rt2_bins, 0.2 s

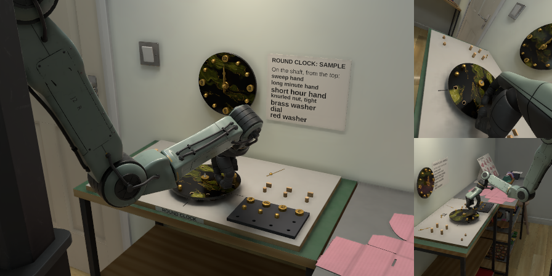R 534 -238 913, 0 0 -100, 87 49 0, 0, tips 22 42 129, 25 67 131, 8 54 78, -14 51 69. Base. Camera -572 -467 1517, 90 22 -38, 23 -97 -2

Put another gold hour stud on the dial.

0 129 127 124 128 128 128 255 128 128 128 128 128 128 128 128 128 128 128 128 128 128 128
